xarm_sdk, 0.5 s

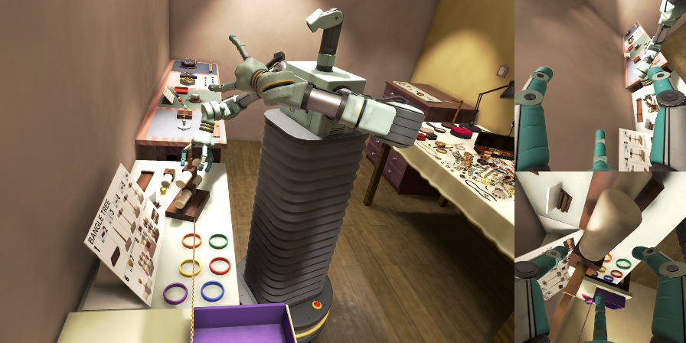R 449 -161 199, 36 39 -84, -78 63 -4, 104, tips 0 -61 147, 52 30 146, -52 30 146. L 445 120 668, 1 -100 -7, -92 2 -40, 142, tips 0 82 147, 71 -41 147, -71 -41 147. Base. Camera 852 984 890, -45 -74 -49, -88 46 11
right.set_servo_cartesian([448.8, -161.3, 199.4, -177.1, 32.3, -127.3])
right.set_gripper_position(623)
right.move_thumb(0.0, -61.0, 146.8)
right.move_index(51.7, 29.9, 146.4)
right.move_middle(-51.6, 29.7, 146.5)
left.set_servo_cartesian([445.4, 120.3, 668.3, -99.8, -66.2, -170.4])
left.set_gripper_position(850)
left.move_thumb(0.0, 82.0, 146.6)
left.move_index(71.1, -41.1, 146.5)
left.move_middle(-71.1, -41.0, 146.5)
base.move(0.0, 0.0, 0.0)

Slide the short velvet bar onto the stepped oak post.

right.set_servo_cartesian([428.1, -207.2, 242.2, -181.5, 32.1, -128.2])
right.set_gripper_position(622)
right.move_thumb(0.0, -59.9, 146.8)
right.move_index(51.7, 29.9, 146.2)
right.move_middle(-51.7, 29.6, 146.6)
left.set_servo_cartesian([445.3, 120.2, 668.4, -99.6, -66.2, -170.5])
